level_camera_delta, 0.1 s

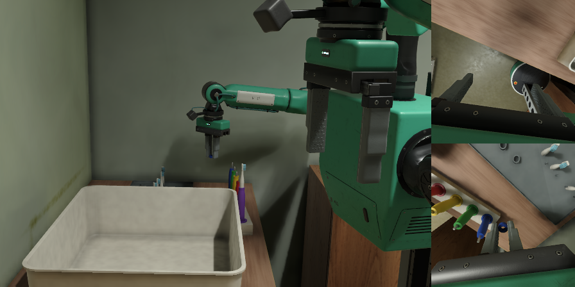R -2 429 1672, 0 100 1, -78 -1 63, 17. L 135 133 526, 0 100 0, -23 0 97, 110. Base. Camera 606, 1 23 97, 100 -2 0

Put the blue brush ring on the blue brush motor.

R549488492499518499494 L500500500 B500500500
